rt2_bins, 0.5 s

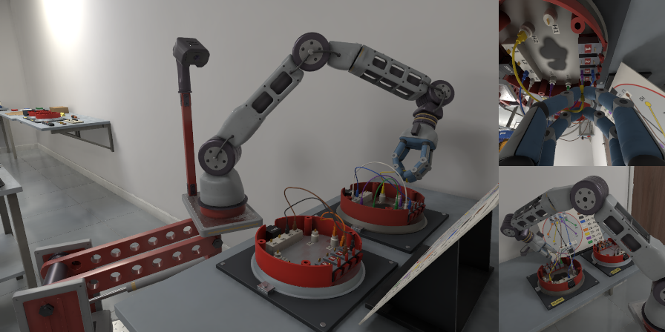R 730 -387 137, -55 -23 -80, 38 -93 1, 0, tips 18 -6 145, 18 8 145, -18 8 147, -18 -7 146. Base. Camera 23 -1037 414, 34 90 -27, 93 -36 -2

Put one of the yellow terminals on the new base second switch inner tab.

0 132 146 162 157 65 124 255 128 128 128 128 128 128 128 128 128 128 128 128 128 128 128
